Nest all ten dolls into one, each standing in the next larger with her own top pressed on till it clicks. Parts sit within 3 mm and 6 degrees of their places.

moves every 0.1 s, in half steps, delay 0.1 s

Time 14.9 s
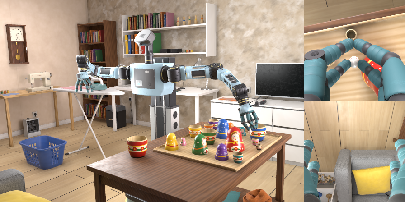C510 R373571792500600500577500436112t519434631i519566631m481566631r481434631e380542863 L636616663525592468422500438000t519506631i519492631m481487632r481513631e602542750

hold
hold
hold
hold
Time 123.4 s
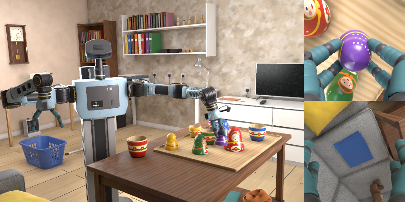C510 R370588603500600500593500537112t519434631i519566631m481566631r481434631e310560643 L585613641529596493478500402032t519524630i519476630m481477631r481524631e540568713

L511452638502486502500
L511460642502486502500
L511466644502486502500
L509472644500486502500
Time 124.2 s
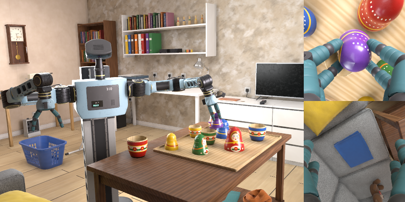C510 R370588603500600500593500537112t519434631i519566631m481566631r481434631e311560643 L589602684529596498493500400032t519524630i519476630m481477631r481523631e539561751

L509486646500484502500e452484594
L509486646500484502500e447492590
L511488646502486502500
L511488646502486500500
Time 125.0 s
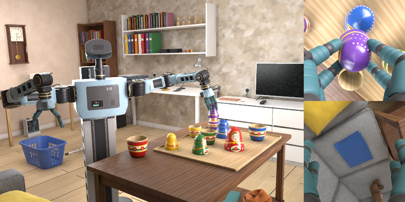C510 R370588603500600500593500537112t519434631i519566631m481566631r481434631e311560643 L593598730529596502508500400032t519524630i519476630m481477631r481523631e522557778

L509486644502484500500i500506499
L509488644502486500500i500507499m500508498r500493499
L509488640502486500500
L507488628500488500500
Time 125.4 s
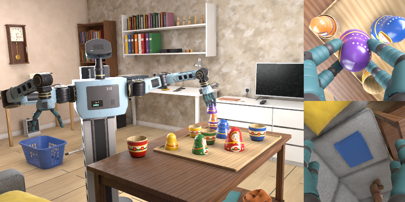C510 R370588603500600500593500537112t519434631i519566631m481566631r481434631e311560643 L594596752529596505516500401032t519525630i519476630m481477631r481524631e514557786

L507490606500490500500e477500514
L504492580502492500500e485504510
L501496548502494500500t500495499i500508498r500492498
L501496524t500496499i500507498m500507498r500493498
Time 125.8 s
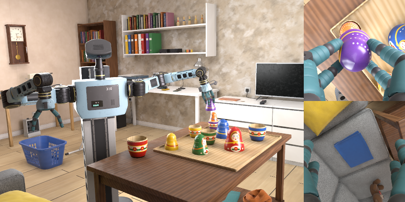C510 R370588603500600500593500537112t519434631i519566631m481566631r481434631e311560643 L596595769528596506522500402032t519525630i519476631m481477631r481524631e509557789

hold
hold
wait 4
L498498498
hold
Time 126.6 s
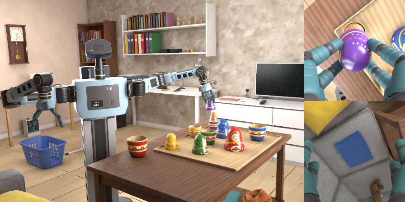C510 R370588603500600500593500537112t519434631i519566631m481566631r481434631e311560643 L596595770528596507523500403032t519525630i519476630m481477631r481524631e509557789

hold
hold
L517506504496500504500
L533518511495500509500
L539538512495500511500
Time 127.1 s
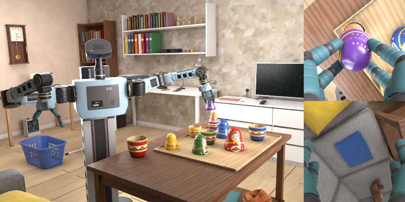C510 R370588603500600500593500537112t519434631i519566631m481566631r481434631e311560643 L596595770528596507523500403032t519525630i519476630m481477631r481524631e509557789

L535556510497500510500
L521574506t499494499i501509498m501509498r501491498
L510582503t499493498i501510497m501510497r501490497
L502576502i501511497m501511497r501489497e498526502
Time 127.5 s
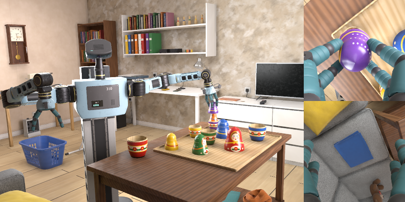C510 R370588603500600500593500537112t519434631i519566631m481566631r481434631e311560643 L602603772522598504523499403032t519525630i519476630m481477631r481524631e515558784

L498560502i501511497m501511497r501489497e498520502
L498538500i501511497m501511497r501490497
Li501510497m501511497r501490497
Lt500496499i501506498m501507498r501494498
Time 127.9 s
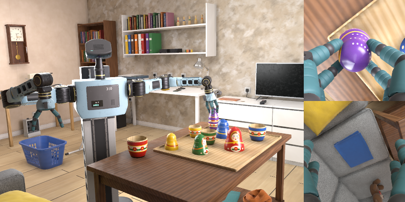C510 R370588603500600500593500537112t519434631i519566631m481566631r481434631e311560643 L602614772521598504523499403032t519524630i519476630m481477631r481523631e516561785

Li501506498m501507498r501494498
Lm501507498r501494498
Lm501507498r501494498
L498500502t499492498i501513497m501513496r501488497
L496502502t499487496i501520493m501520492r501480493
L496506502i501520493m501521492r501480493
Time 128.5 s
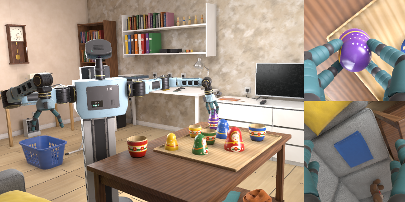C510 R370588603500600500593500537112t519434631i519566631m481566631r481434631e311560643 L602615772522598504523499403032t519524630i519476630m481477630r481523630e516561785

L498508500i501520493m501520492r501480493
L498508500i501519494m501520493r501480493
L498508500i501519494m501520493r501480493
L498508500
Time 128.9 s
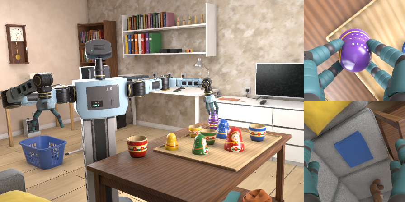C510 R370588603500600500593500537112t519434631i519566631m481566631r481434631e311560643 L602616772522598504523499403030t519524630i519477630m481478630r481523630e515561785

L498508502
L498508502
Lt500485495i501522492m501523491r501477491
Lt500483494i501525490m501526489r501474489
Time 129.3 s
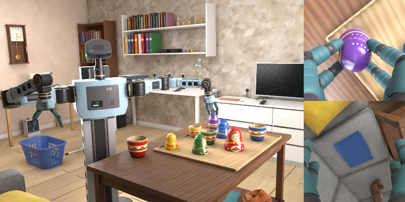C510 R370588603500600500593500537112t519434631i519566631m481566631r481434631e311560643 L602617772522597504523499403030t519524630i519477630m481478630r481523630e515561785

Lt500481493i501528488m501529487r501472488
Li501528488m501529487r501472488
Li501528488m501529487r501472488
L500504500t499483494i501526489m501526488r501474489
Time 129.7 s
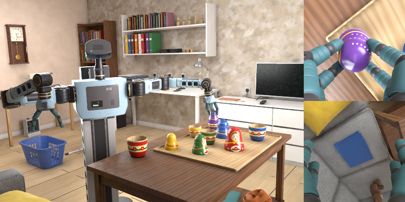C510 R369588603500600500593500537112t519434631i519566631m481566631r481434631e311560643 L602617772522597504523499403030t519523630i519478630m481478630r481522630e515561785

L500500500t499486496i501523491m501523491r501478492
L500490500t499487496i501521492m501521492r501480493
L498474498t499488497i501519493m501519493r501482494
L491454493t499491498i501515496m501515496r501486496
L471434475t499494499i501511497m501511497r501490497
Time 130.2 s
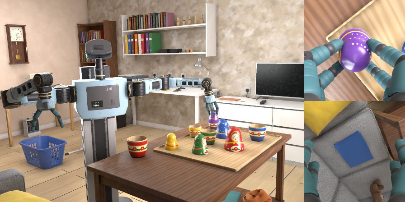C510 R370588603500600500593500537112t519434631i519566631m481566631r481434631e311560643 L602615772521598504523499403030t519524630i519477630m481478630r481522630e515561785

L451424455i501510497m501510497r501490497e472488519
L431424433i501511497m501512497r501489497
L417430418t499491498i501513496m501513496r501487496
L406440409t499490497i501515495m501515495r501485495
